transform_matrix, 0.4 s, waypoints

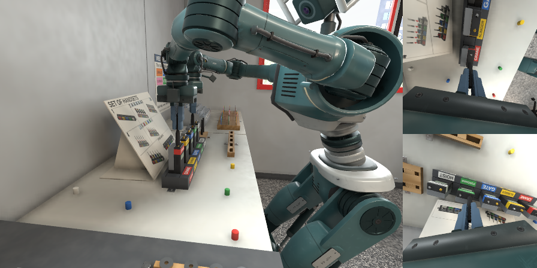R 454 -189 204, 0 0 -100, -48 88 0, 8. L 452 81 196, 0 -1 -100, -100 8 0, 7. Base. Camera 288 727 346, 13 -96 -26, -99 -14 2
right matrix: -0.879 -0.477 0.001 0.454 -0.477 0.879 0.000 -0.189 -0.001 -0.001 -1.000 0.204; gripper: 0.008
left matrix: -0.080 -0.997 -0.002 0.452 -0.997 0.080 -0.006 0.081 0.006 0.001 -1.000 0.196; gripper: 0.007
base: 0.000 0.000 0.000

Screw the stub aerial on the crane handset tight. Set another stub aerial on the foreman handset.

right matrix: -0.879 -0.477 0.002 0.454 -0.477 0.879 0.000 -0.189 -0.002 -0.001 -1.000 0.195; gripper: 0.000
left gripper: 0.000
